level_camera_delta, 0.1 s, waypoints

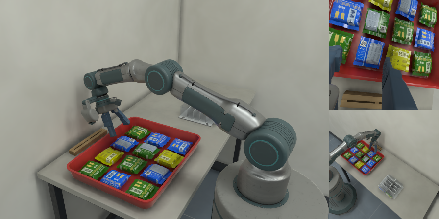R -213 684 1070, 30 91 -29, -53 -9 -84, 90. Base. Camera 770, 1 46 89, 100 -2 0

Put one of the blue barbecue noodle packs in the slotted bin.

R500520500500499500500 B500500500
